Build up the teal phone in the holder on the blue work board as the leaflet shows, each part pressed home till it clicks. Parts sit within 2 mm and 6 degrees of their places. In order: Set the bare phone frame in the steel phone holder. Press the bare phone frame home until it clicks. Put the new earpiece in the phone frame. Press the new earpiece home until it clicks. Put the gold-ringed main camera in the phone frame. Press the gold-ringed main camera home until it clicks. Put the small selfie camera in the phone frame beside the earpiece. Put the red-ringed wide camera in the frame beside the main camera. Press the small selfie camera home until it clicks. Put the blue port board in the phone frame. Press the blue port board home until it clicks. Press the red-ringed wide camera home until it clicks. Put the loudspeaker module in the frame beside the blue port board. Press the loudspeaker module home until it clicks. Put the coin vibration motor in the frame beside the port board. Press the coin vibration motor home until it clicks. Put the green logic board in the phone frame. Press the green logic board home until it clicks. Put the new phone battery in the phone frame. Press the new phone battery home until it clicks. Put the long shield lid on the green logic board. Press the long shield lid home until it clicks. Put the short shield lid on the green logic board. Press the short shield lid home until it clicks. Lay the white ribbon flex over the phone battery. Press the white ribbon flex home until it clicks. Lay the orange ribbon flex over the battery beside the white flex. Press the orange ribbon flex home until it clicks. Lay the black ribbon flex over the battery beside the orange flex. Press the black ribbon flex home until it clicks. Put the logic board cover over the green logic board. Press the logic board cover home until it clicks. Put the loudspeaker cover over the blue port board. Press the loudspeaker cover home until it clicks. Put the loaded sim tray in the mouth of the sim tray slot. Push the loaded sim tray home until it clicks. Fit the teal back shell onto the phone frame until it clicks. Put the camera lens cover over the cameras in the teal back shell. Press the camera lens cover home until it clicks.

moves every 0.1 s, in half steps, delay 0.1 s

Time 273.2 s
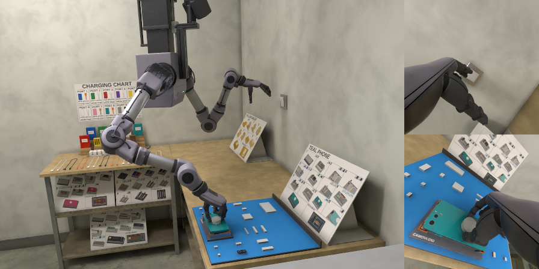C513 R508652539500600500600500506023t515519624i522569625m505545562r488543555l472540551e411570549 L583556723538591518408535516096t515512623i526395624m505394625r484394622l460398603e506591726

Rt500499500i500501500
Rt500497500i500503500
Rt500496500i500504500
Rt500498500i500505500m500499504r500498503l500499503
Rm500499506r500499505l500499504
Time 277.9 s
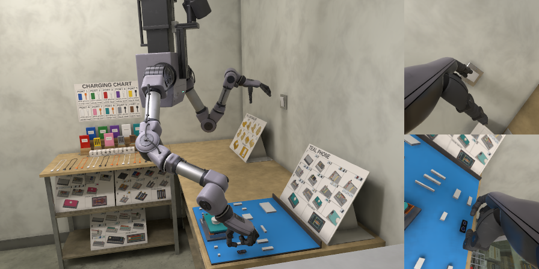C513 R529657496500600500600500502020t515522608i523570610m505544574r489540566l473538560e448575540 L583556723538591518408535516096t515512623i526395624m505394625r484394622l460398603e505591726

hold
R499512502
R498524506
R500528506
R500522504
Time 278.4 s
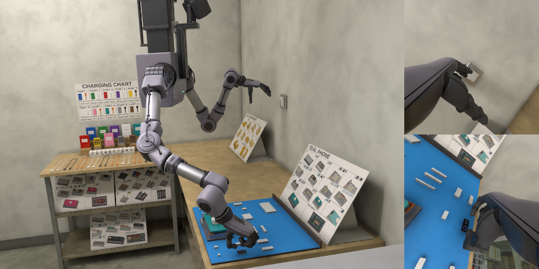C513 R528660496500600500600500502020t515522608i523570610m505544574r489540566l473538560e450577542 L583556723538591518408535516096t515512623i526395624m505394625r484394622l460398603e505591726

R500516500
R500510500
hold
hold
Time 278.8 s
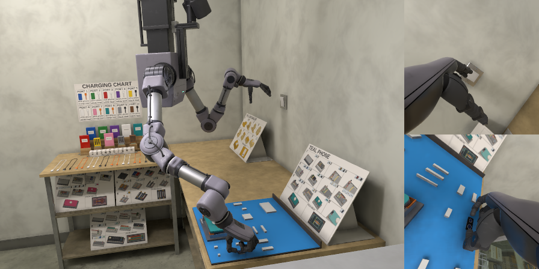C513 R529664497500600500600500502020t515522608i523570610m505544574r489540566l473538560e452578543 L583556723538591518408535516096t515512623i526395624m505394625r484394622l460398603e505591726

Rt500502500i500498500
Rt500505500i499495500
hold
Ri499495500
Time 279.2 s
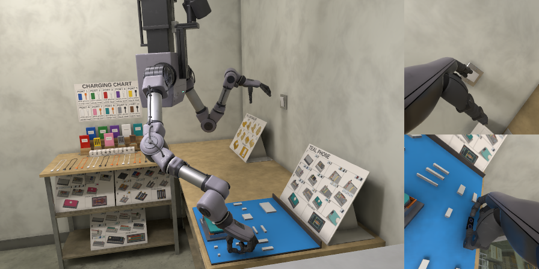C513 R529664497500600500600500502015t515525608i523567610m505544574r489540566l473538560e452578543 L583556723538591518408535516096t515512623i526395624m505394625r484394622l460398603e505591726

Rt500498500i500499499
Rt501501499i500497498m500500498r500501498l500500498
R498500499m500500497r500500497
R500492500t501503499i500497499m500500497r500500497l500500497
R499484502t500503499i500496499m500500497r500500497
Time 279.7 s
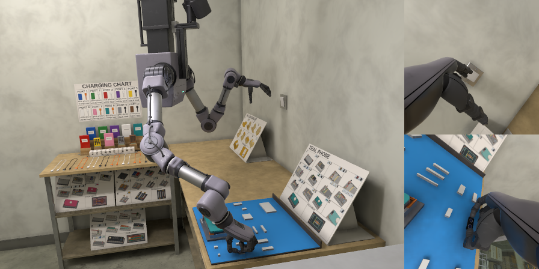C513 R528663497500600500600500502015t516525608i523566609m505544572r489540564l473538558e451578543 L583556723538591518408535516096t515512623i526395624m505394625r484394622l460398603e505591726

R495474507m500500497r500500497l500500498
R491466516m500500497r500501497l500500498
R483462532m500500497
R478462545
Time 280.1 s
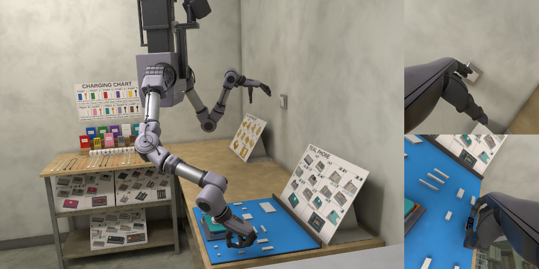C513 R527657499500600500600500502015t515525608i523566610m505544568r488541560l473538555e442575540 L583556723538591518408535516096t515512623i526395624m505394625r484394622l460398603e505591726

R471464562r500501499l500501499
R463468576
R459476585503500499500
R456482592
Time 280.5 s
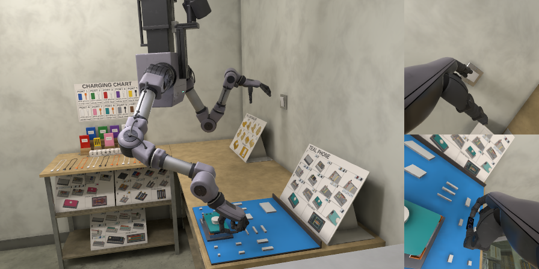C513 R520650513500600500600500502015t515525608i523566610m505544567r488542559l473539554e425568538 L583556723538591518408535516096t515512623i526395624m505394625r484394622l460398603e505591726

R454488593
R454494593504500502500
R454500593
R457504590
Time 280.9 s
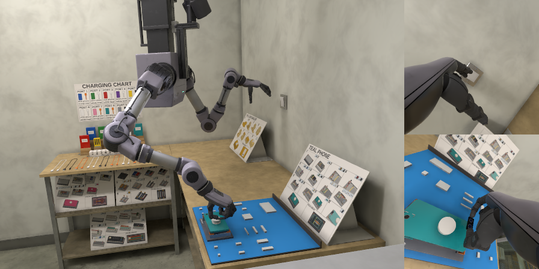C513 R511647533500600501600500502015t515525608i523566610m505544567r488542559l473539554e412566544 L583556723538591518408535516096t515512623i526395624m505394625r484394622l460398603e505591726

R458510587503500499500
R462514577
R468518563
R478520545
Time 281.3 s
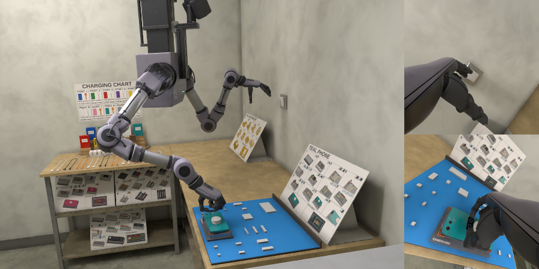C513 R503650551500600502600500502015t515525608i523566610m505544567r488542559l473539554e403571558 L583556723538591518408535516096t515512623i526395624m505394625r484394622l460398603e505591726

R487520527
R495516513
R498510504
hold
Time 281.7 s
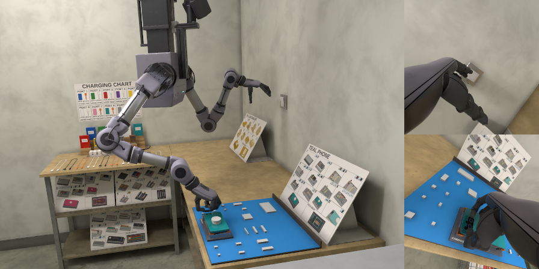C513 R500653556500600502600500502015t515525608i523566610m505544567r488542559l473539554e402574564 L583556723538591518408535516096t515512623i526395624m505394625r484394622l460398603e505591726

R500502500
hold
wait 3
R500506500
R501510503
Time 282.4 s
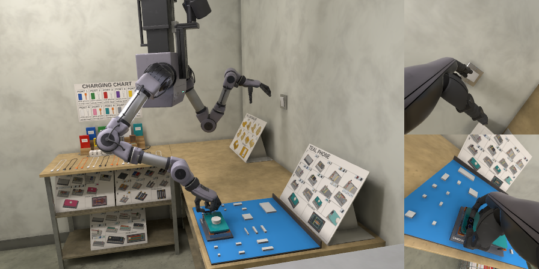C513 R500654556500600502600500502015t515525608i523566610m505544567r488542559l473539554e402575565 L583556723538591518408535516096t515512623i526395624m505394625r484394622l460398603e505591726

R501510503
R502508501
R501506498
Rt500502499i500497499
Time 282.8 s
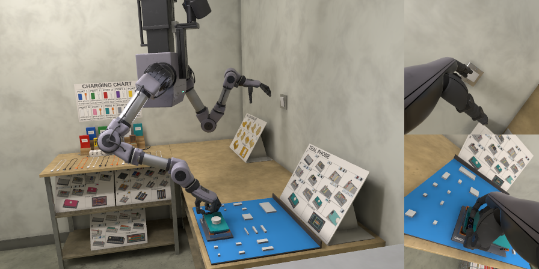C513 R500656556500600502600500502015t515525608i523566610m505544567r488542559l473539554e403576566 L583556723538591518408535516096t515512623i526395624m505394625r484394622l460398603e505591726

Rt500501500i500499500
Rt500499500i500501500
hold
Rt500498500i500502500
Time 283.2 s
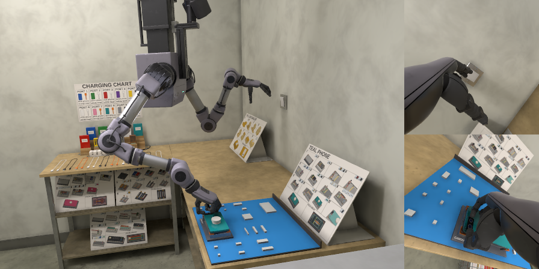C513 R500656556500600502600500502016t515524608i523566610m505544567r488542559l473539554e403576566 L583556723538591518408535516096t515512623i526395624m505394625r484394622l460398603e505591726

Rt500497500i500504500m500500503r500499503l500499502
Rt500498500m500500505r500499505l500499504
Rm500500506r500499505l500499504
Ri500501500r500499504l500500503
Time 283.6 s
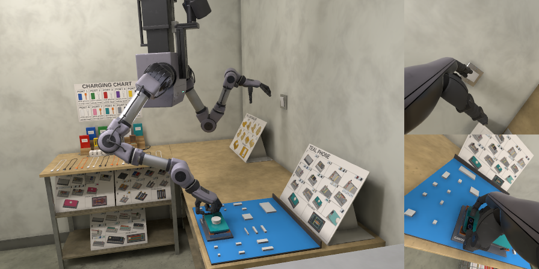C513 R500656556500600502600500502020t515522608i523570610m505544571r489541563l473538558e403576566 L583556723538591518408535516096t515512623i526395624m505394625r484394622l460398603e505591726

R500494500m500500502
R500488500t501502500i500498500m500500501r500500502l500500501
R499486493497504501500t500505500i499495500m500500501r500500501
R499488487496506500500t500505500
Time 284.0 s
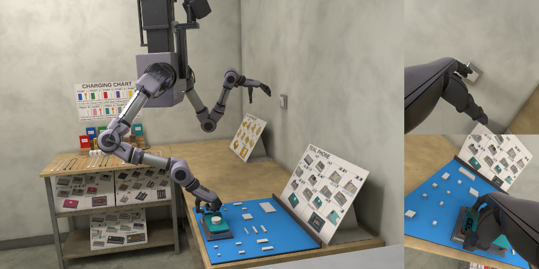C513 R500654556500600502600500501017t515524608i523568610m505544574r489540566l473538559e402575565 L583556723538591518408535516096t515512623i526395624m505394625r484394622l460398603e505591726

R500494489497506501500i500495500
R500498494498504499500i499495500
Rt500501500i499495500
Rt500502500i499495500
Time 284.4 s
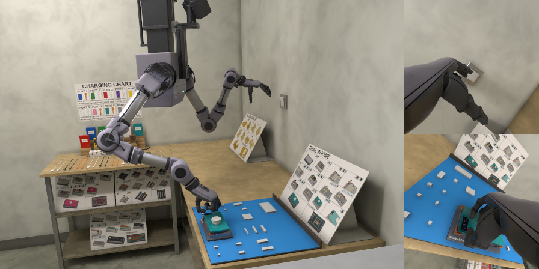C513 R500653554500600500600500498010t515527609i522561610m505544574r489540566l473538559e402575565 L583556723538591518408535516096t515512623i526395624m505394625r484394622l460398603e505591726

Rt500503500i499495500
Rt500504500i499495500
Rt500504500i499495500
Rt500504500i499495500
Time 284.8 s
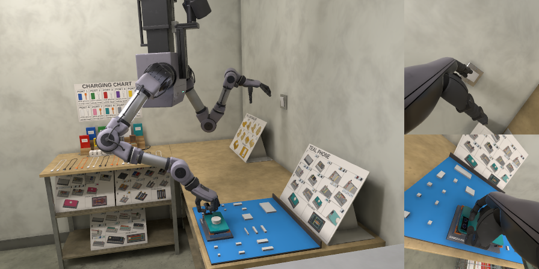C513 R500653554500600500600500498003t515531609i522555610m505544574r489540566l473538559e402575565 L583556723538591518408535516096t515512623i526395624m505394625r484394622l460398603e505591726

Rt500504500i499495500
Rt500504500
R499500502t500505500
R499506508t500505500
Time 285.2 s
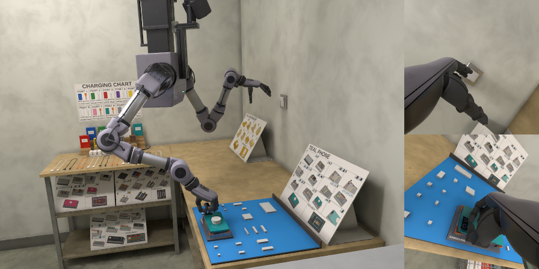C513 R500653554500600500600500498000t515536609i521550610m505544574r489540566l473538559e402575565 L583556723538591518408535516096t515512623i526395624m505394625r484394622l460398603e505591726

R498510514t500505500
R500512511t500505499
R500512504t501502498i500498498
R500512500t501502498i500497498m500500498r500500498l500500498
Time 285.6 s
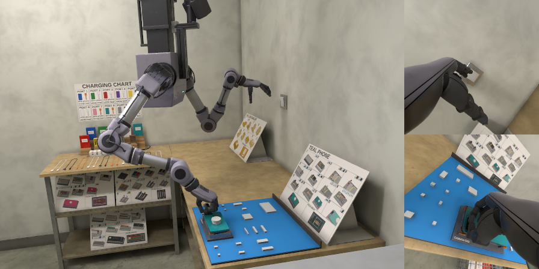C513 R500656556500600500600500498000t515540609i521551610m505544574r489540566l473538559e402577569 L583556723538591518408535516096t515512623i526395624m505394625r484394622l460398603e505591726

R497514501t501500499i500498499m500500497r500500497
R495518502t500501500
R492520503501500503500
hold
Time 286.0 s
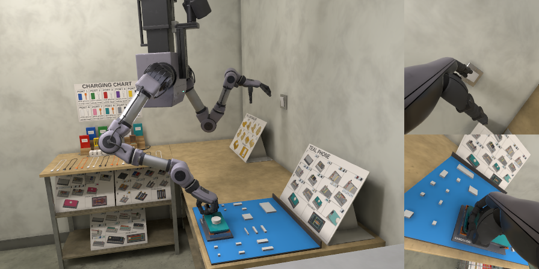C513 R500657556501600500600499498000t515539607i521550608m505544571r489540563l473537557e402578570 L583556723538591518408535516096t515512623i526395624m505394625r484394622l460398603e505591726

hold
hold
R492508503
R492498503
R494484500
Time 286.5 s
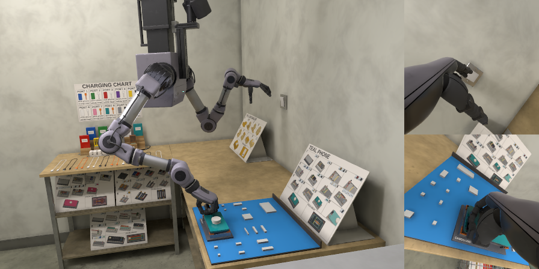C513 R500656556500600500600500498000t515540607i521550609m505544571r489540563l473537557e402577569 L583556723538591518408535516096t515512623i526395624m505394625r484394622l460398603e505591726

R497470497
R502462494
R502466494
R502476496
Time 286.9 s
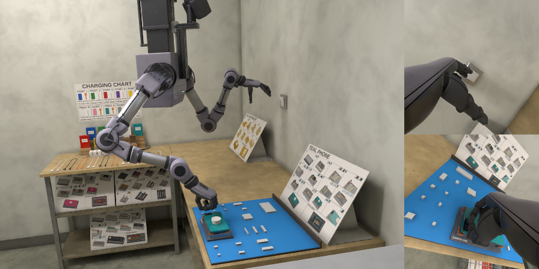C513 R500650556500600500600500498000t515539608i521550610m505544571r489540563l473537557e400573564 L583556723538591518408535516096t515512623i526395624m505394625r484394622l460398603e506591726

R499488497
R500494500
hold
hold
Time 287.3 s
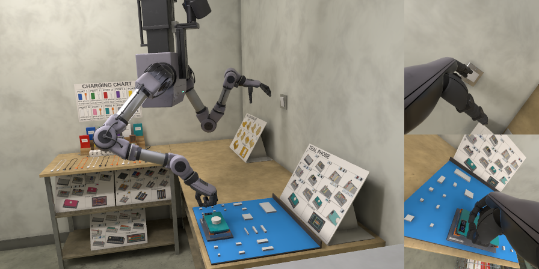C513 R500648555500600500600500498000t515539608i521550610m505544571r489540563l473537557e400571562 L583556723538591518408535516096t515512623i526395624m505394625r484394622l460398603e505591726

hold
R504488500t500498503i500502503
R508476501500502500500t500482514i502520515m500500501r500500501l500500501
R516468502500504500500t499461516i504545516m500500503r500500503l500500502
